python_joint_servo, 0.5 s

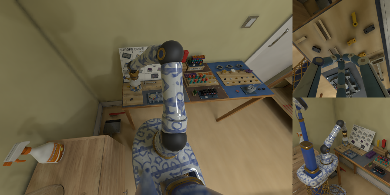R joints 13 42 32 101 -30 45 100, 530 92 49, 1 1 -100, 41 -91 0, 7, tips 0 -12 146, 11 6 146, -9 6 146. Torso joints 527. Base. Head -14 57. Camera 8 134 728, 52 -13 -84, -25 -97 0
arm.servo_j([0.223, 0.742, 0.558, 1.762, -0.526, 0.780, 1.742])
arm.gripper.move(0.007)
arm.move_thumb(0.000, -0.012, 0.146)
arm.move_index(0.011, 0.006, 0.146)
arm.move_middle(-0.009, 0.006, 0.146)
torso.move(0.527)
base.move(0.000, 0.000, 0.000)
head.move(-0.251, 1.001)

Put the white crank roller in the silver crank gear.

arm.servo_j([0.584, 0.541, 0.609, 2.077, -0.486, 0.663, 1.537])
arm.gripper.move(0.000)
arm.move_thumb(0.000, -0.007, 0.144)
arm.move_index(0.005, 0.003, 0.143)
arm.move_middle(-0.003, 0.002, 0.143)
torso.move(0.526)
head.move(-0.253, 1.000)
